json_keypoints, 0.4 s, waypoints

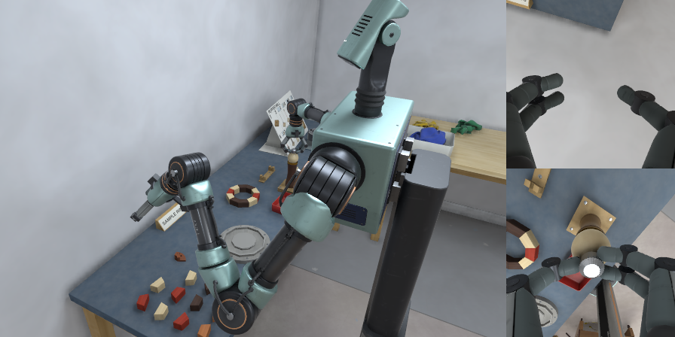R 459 -642 210, 0 0 -100, -82 -57 0, 16, tips 0 -18 129, 12 15 130, -12 15 130. L 533 276 455, 72 -4 -69, -11 98 -17, 61, tips 0 39 138, 12 -38 139, -12 -38 139. Base. Camera -75 843 1028, 39 -77 -50, -89 -46 2
{"right": {"points": [459.4, -641.8, 330.2, 474.1, -631.6, 210.2, 444.6, -651.9, 210.2], "thumb": [0.0, -17.8, 129.1], "index": [11.5, 14.8, 130.1], "middle": [-11.5, 15.5, 130.3]}, "left": {"points": [446.5, 280.5, 538.7, 528.1, 315.4, 448.5, 537.2, 236.6, 462.2], "thumb": [0.0, 39.3, 137.8], "index": [11.5, -38.2, 138.7], "middle": [-11.5, -38.5, 138.6]}, "base": [0.0, 0.0, 0.000]}

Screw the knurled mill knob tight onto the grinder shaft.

{"right": {"points": [460.1, -641.9, 330.6, 476.8, -644.8, 210.6, 443.0, -638.4, 210.6], "thumb": [0.0, -18.8, 129.1], "index": [11.5, 15.8, 130.1], "middle": [-11.5, 15.5, 131.3]}, "left": {"points": [446.3, 280.7, 538.8, 527.9, 315.5, 448.5, 537.0, 236.9, 462.2], "thumb": [0.0, 38.6, 137.2], "index": [11.5, -38.2, 138.8], "middle": [-11.5, -38.4, 138.7]}}
